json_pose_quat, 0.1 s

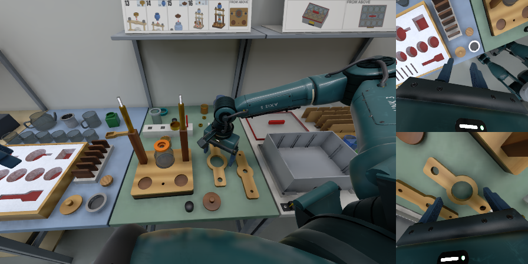R 400 -242 829, 2 -1 -100, 85 53 1, 96. L 442 258 1027, 11 -16 -98, -82 -57 0, 40. Base. Head -23 42. Camera 106 -33 1271, 68 -29 -67, -39 -92 0
{"right": {"position": [0.400, -0.242, 0.829], "rotation": [0.009, 0.485, 0.875, 0.001], "gripper": 0.096}, "left": {"position": [0.442, 0.258, 1.027], "rotation": [0.048, 0.881, -0.463, 0.087], "gripper": 0.040}, "base": [0.000, 0.000, 0.000], "head": [-0.406, 0.736]}

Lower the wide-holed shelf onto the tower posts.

{"right": {"position": [0.400, -0.241, 0.815], "rotation": [0.030, 0.489, 0.872, 0.008]}}
